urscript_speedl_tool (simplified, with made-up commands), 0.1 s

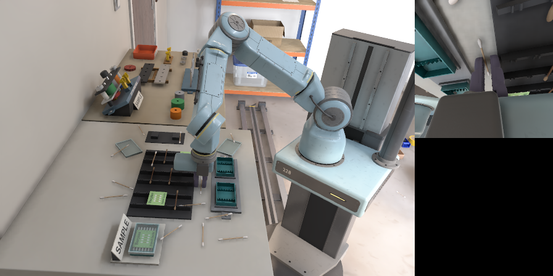R 17 627 734, -1 100 0, -100 -1 4, 10. Camera 639, 3 54 84, 100 -5 0

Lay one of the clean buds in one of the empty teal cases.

speedl(in_tool([0.000, 0.000, -0.004, 0.00, 0.00, 0.00]), a=5)
rq_move(255)
